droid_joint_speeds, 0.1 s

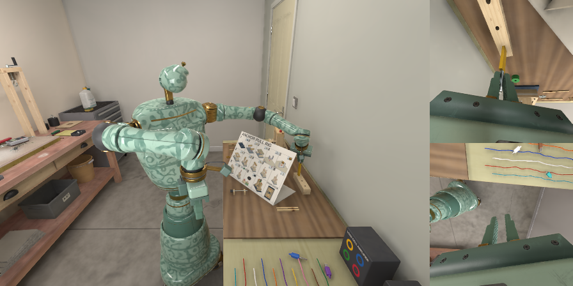R joints 118 26 -113 61 -102 110 -71, 586 -231 353, 0 0 -100, 91 -41 0, 17. L joints 86 61 -94 68 -147 108 83, 483 578 160, -13 41 -90, -95 -30 0, 9. Torso joints 383. Base. Camera 964 -464 765, -71 57 -41, 65 76 -5

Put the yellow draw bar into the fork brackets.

[0.00, 0.02, 0.00, 0.02, 0.00, 0.00, 0.01, 0.85, 0.22, 0.04, -0.06, 0.08, -0.07, 0.23, -0.15, 1.00, 0.000, 0.000, 0.000, 0.00]
